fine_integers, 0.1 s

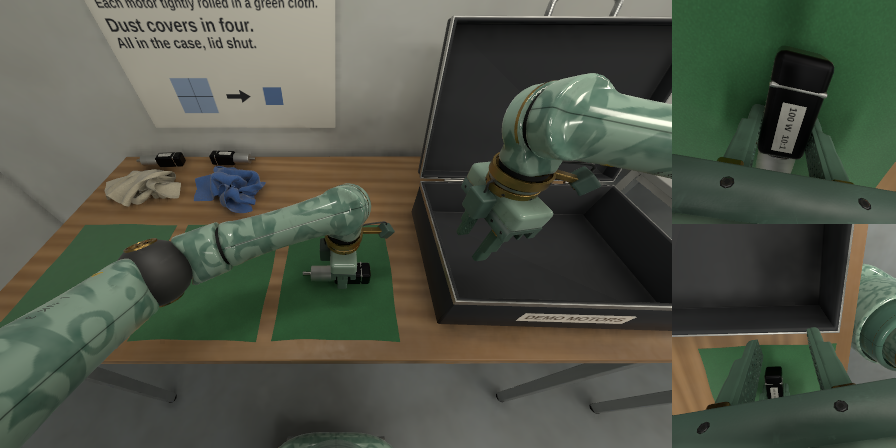R 423 -229 185, 1 0 -100, -99 -17 -1, 44. L 456 -14 17, -1 1 -100, -100 0 1, 38. Base. Head 0 49. Camera 164 0 522, 66 0 -75, 0 -100 0
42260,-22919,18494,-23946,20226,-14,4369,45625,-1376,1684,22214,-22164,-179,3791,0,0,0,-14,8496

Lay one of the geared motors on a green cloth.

42246,-22912,18508,-23944,20223,-26,4369,45673,-1386,1631,22218,-22157,-166,3194,-2,3,0,-9,8496
